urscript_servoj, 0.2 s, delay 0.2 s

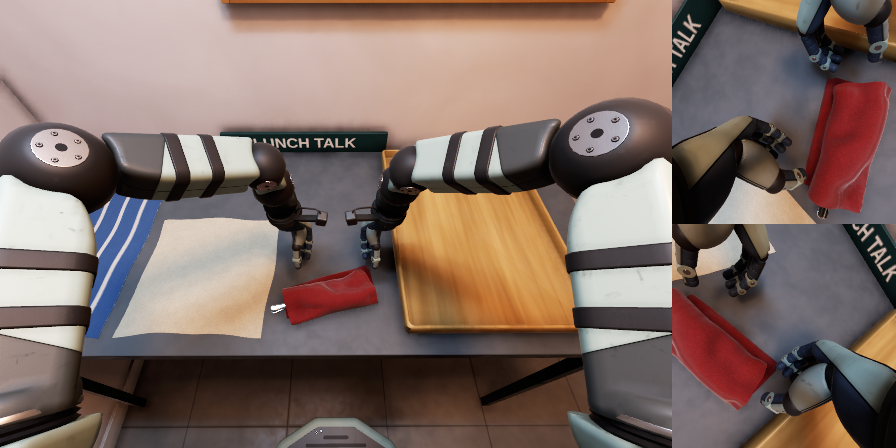R joints 116 9 39 90 35 -25 -16, 476 -75 73, -57 0 -82, 80 20 -56, 34, tips 12 16 105, 18 63 106, 3 62 105, -11 63 102. L joints 110 14 51 88 49 -20 -24, 475 72 72, -57 0 -82, -81 21 56, 34, tips 12 -16 104, 18 -63 106, 3 -63 105, -11 -63 102. Torso joints 774. Base. Head 0 53. Camera 127 0 651, 61 0 -80, 0 -100 0
servoj([2.0300, 0.1648, 0.6745, 1.5749, 0.6130, -0.4369, -0.2856]) # right
rq_move(147) # right
set_thumb([0.012, 0.016, 0.105]) # right
set_index([0.018, 0.063, 0.106]) # right
set_middle([0.003, 0.062, 0.105]) # right
set_ring([-0.011, 0.063, 0.102]) # right
servoj([1.9193, 0.2530, 0.8963, 1.5399, 0.8568, -0.3561, -0.4157]) # left
rq_move(147) # left
set_thumb([0.012, -0.016, 0.104]) # left
set_index([0.018, -0.063, 0.106]) # left
set_middle([0.003, -0.063, 0.105]) # left
set_ring([-0.011, -0.063, 0.102]) # left
set_torso([0.774])
set_base([0.000, 0.000, 0.0000])
set_head([-0.0011, 0.9179])

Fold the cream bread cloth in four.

servoj([2.1397, 0.2186, 0.6835, 1.8482, 0.5882, -0.0267, -0.2013]) # right
set_ring([-0.011, 0.064, 0.102]) # right
servoj([2.0098, 0.3330, 0.9052, 1.8286, 0.8094, 0.0396, -0.2922]) # left
rq_move(146) # left
set_index([0.018, -0.064, 0.105]) # left
set_head([-0.0021, 0.9176])
